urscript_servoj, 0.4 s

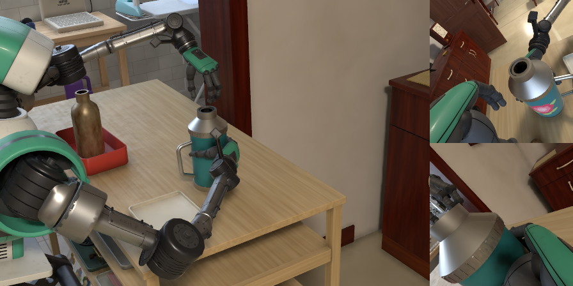R joints 59 22 -61 78 106 -19 26, 602 116 115, -14 97 -21, 99 15 1, 96, tips 15 -10 123, 21 106 124, 4 101 127, -12 101 122, -28 99 105. L joints 107 37 -83 52 118 -81 -54, 645 217 230, -1 -1 -100, -34 94 -1, 54, tips 15 -12 125, 23 -80 126, 6 -82 126, -10 -40 66, -22 -40 59. Torso joints 207. Base. Camera -106 -1211 834, 43 79 -42, 86 -50 -6
servoj([1.0260, 0.3892, -1.0566, 1.3658, 1.8543, -0.3285, 0.4597]) # right
rq_move(0) # right
set_thumb([0.015, -0.010, 0.123]) # right
set_index([0.021, 0.106, 0.124]) # right
set_middle([0.004, 0.101, 0.127]) # right
set_ring([-0.012, 0.101, 0.122]) # right
set_little([-0.028, 0.099, 0.105]) # right
servoj([1.8650, 0.6518, -1.4528, 0.9078, 2.0649, -1.4061, -0.9477]) # left
rq_move(113) # left
set_thumb([0.015, -0.012, 0.125]) # left
set_index([0.023, -0.080, 0.126]) # left
set_middle([0.006, -0.082, 0.126]) # left
set_ring([-0.010, -0.040, 0.066]) # left
set_little([-0.022, -0.040, 0.059]) # left
set_torso([0.207])
set_base([0.000, 0.000, 0.0000])

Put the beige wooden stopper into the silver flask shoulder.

servoj([1.0292, 0.3915, -1.0584, 1.3681, 1.8521, -0.3292, 0.4615]) # right
rq_move(32) # right
set_thumb([0.011, 0.019, 0.125]) # right
set_index([0.021, 0.079, 0.129]) # right
set_middle([0.005, 0.088, 0.127]) # right
set_ring([-0.011, 0.094, 0.123]) # right
set_little([-0.028, 0.100, 0.105]) # right
servoj([1.7422, 0.7740, -1.5299, 1.0579, 2.0011, -1.1176, -0.7852]) # left
rq_move(146) # left
set_thumb([0.015, -0.018, 0.124]) # left
set_index([0.023, -0.074, 0.125]) # left
set_middle([0.006, -0.077, 0.126]) # left
set_little([-0.021, -0.039, 0.059]) # left
